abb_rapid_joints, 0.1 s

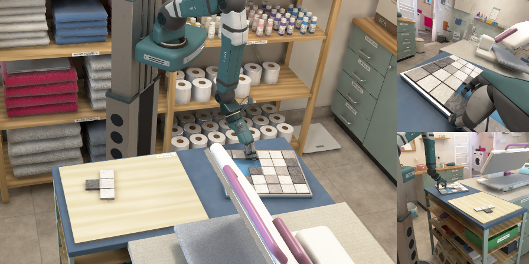R joints 24 54 127 -43 34, 503 -161 894, 29 24 -93, 64 -77 0, 35, tips 15 13 124, 15 81 126, 6 44 73. Torso joints 784. Base. Camera 908 -1768 2099, -30 77 -57, 90 42 10
MoveAbsJ [23.8,54.0,127.0,-43.2,34.0], vmax, fine, tool0;
g_MoveTo 34.9;
Set_thumb [15.4,12.6,124.1];
Set_index [15.3,81.1,125.6];
Set_middle [6.5,43.8,73.2];
Set_torso [783.6];
Set_base [0.0,0.0,0.0];

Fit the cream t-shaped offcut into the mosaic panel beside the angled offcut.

MoveAbsJ [23.8,53.5,127.3,-43.0,34.0], vmax, fine, tool0;
Set_thumb [15.1,12.9,124.1];
Set_index [14.8,81.6,125.6];
Set_middle [6.5,44.0,73.9];
